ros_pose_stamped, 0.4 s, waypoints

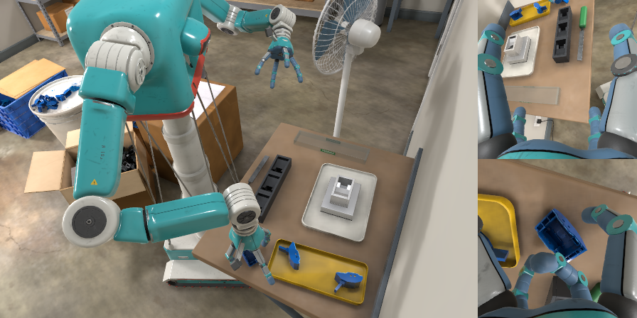R 266 -466 36, 1 1 -100, -54 84 0, 72, tips 0 -102 102, 43 0 124, 0 -17 79, -43 0 124. L 361 53 225, -9 -87 -48, -94 -8 32, 126, tips 0 73 123, 73 0 123, 0 -73 123, -73 0 123. Base. Camera 338 -868 813, -11 68 -72, 99 5 -10
right_pose: {position: {x: 0.2657, y: -0.4657, z: 0.0364}, orientation: {x: -0.283, y: 0.959, z: 0.003, w: 0.005}}
right_gripper: {position: 0.0716}
right_thumb: {thumb_x: 0.0000, thumb_y: -0.1022, thumb_z: 0.1022}
right_index: {index_x: 0.0426, index_y: 0.0000, index_z: 0.1236}
right_middle: {middle_x: 0.0000, middle_y: -0.0172, middle_z: 0.0790}
right_ring: {ring_x: -0.0428, ring_y: 0.0000, ring_z: 0.1236}
left_pose: {position: {x: 0.3606, y: 0.0526, z: 0.2254}, orientation: {x: 0.687, y: -0.520, z: 0.265, w: 0.433}}
left_gripper: {position: 0.1261}
left_thumb: {thumb_x: 0.0000, thumb_y: 0.0727, thumb_z: 0.1231}
left_index: {index_x: 0.0728, index_y: 0.0000, index_z: 0.1231}
left_middle: {middle_x: 0.0000, middle_y: -0.0728, middle_z: 0.1231}
left_ring: {ring_x: -0.0728, ring_y: 0.0000, ring_z: 0.1231}
base: {forward: 0.0000, left: 0.0000, turn_left: 0.000}

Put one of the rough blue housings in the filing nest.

right_pose: {position: {x: 0.2653, y: -0.4661, z: 0.0299}, orientation: {x: -0.283, y: 0.959, z: 0.003, w: 0.005}}
right_gripper: {position: 0.0717}
right_thumb: {thumb_x: 0.0000, thumb_y: -0.1017, thumb_z: 0.1018}
right_middle: {middle_x: 0.0000, middle_y: -0.0173, middle_z: 0.0796}
right_ring: {ring_x: -0.0429, ring_y: 0.0000, ring_z: 0.1236}
left_pose: {position: {x: 0.3605, y: 0.0526, z: 0.2255}, orientation: {x: 0.687, y: -0.520, z: 0.265, w: 0.433}}
